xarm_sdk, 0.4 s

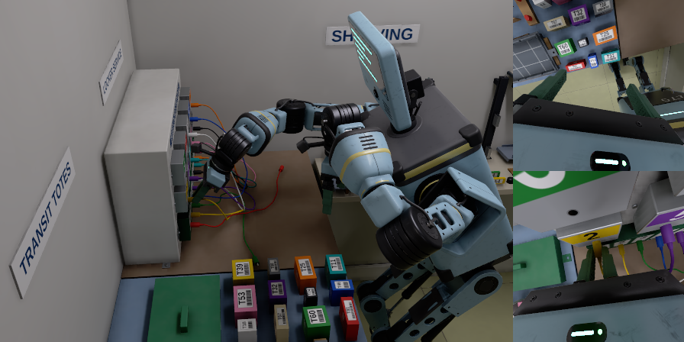R 709 -18 188, 57 1 -82, -1 -100 -2, 14. L 357 214 334, 0 -1 -100, -48 -88 1, 110. Base. Camera 626 1226 1056, -6 -84 -53, -100 8 -1
right.set_servo_cartesian([709.1, -18.0, 188.3, -178.9, -34.9, -1.3])
right.set_gripper_position(106)
left.set_servo_cartesian([357.3, 214.1, 333.9, 179.7, 0.0, -28.6])
left.set_gripper_position(850)
base.move(0.0, 0.0, 0.0)

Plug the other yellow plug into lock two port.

right.set_servo_cartesian([708.1, -16.9, 189.2, -178.9, -35.1, -0.9])
right.set_gripper_position(245)
left.set_servo_cartesian([356.3, 214.1, 334.2, 179.8, -0.1, -28.4])
